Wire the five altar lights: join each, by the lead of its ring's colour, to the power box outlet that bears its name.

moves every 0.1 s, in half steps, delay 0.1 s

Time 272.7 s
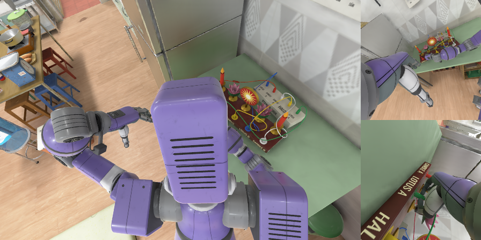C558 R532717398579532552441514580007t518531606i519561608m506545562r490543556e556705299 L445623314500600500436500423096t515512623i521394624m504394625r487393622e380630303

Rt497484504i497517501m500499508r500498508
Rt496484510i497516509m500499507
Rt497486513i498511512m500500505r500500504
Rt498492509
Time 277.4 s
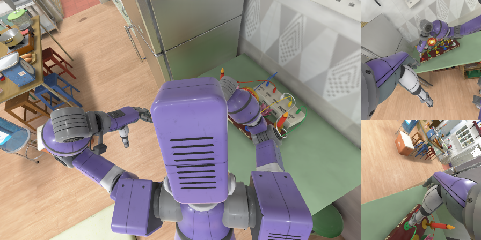C558 R505674372515596523412503547072t516488623i515606624m506543574r490540566e563677323 L445623314500600500436500423096t515512623i521394624m504394625r487393622e380630303

hold
hold
hold
hold
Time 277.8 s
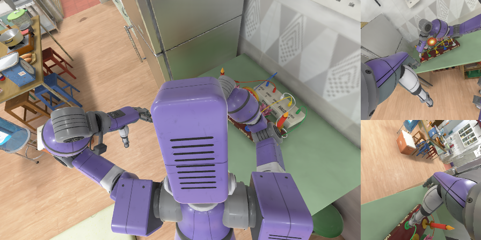C558 R504673372517596522412505547072t516488623i515606624m506543574r490540566e563675324 L445623314500600500436500423096t515512623i521394624m504394625r487393622e380630303

hold
hold
hold
hold
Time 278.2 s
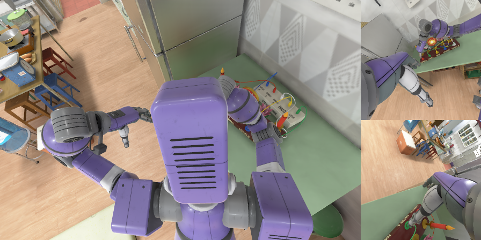C558 R504673372517596522412505547072t516488623i515606624m506543574r490540566e563675324 L445623314500600500436500423096t515512623i521394624m504394625r487393622e380630303

hold
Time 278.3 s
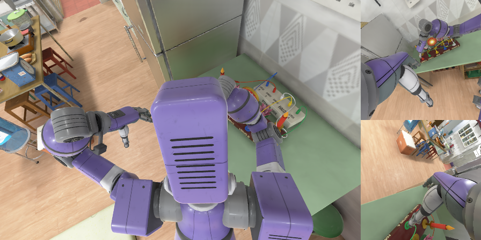C558 R504673372517596522412505547072t516488623i515606624m506543574r490540566e563675324 L445623314500600500436500423096t515512623i521394624m504394625r487393622e380630303

hold
hold
hold
hold
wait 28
done
